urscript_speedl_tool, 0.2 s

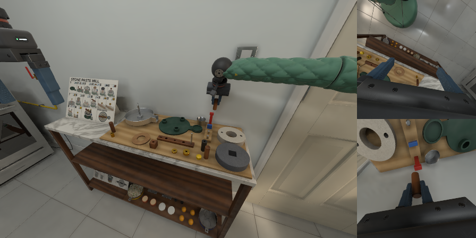R 216 269 642, 12 93 35, -95 0 31, 21. L -324 93 248, 0 100 0, -100 0 6, 110. Camera 448, 0 51 86, 100 0 0

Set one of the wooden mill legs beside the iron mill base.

speedl(in_tool([0.025, 0.219, -0.042, 0.00, 0.00, 0.00]), a=5) # right
rq_move(255) # right
speedl(in_tool([-0.002, 0.001, 0.001, 0.00, 0.00, 0.00]), a=5) # left
rq_move(0) # left
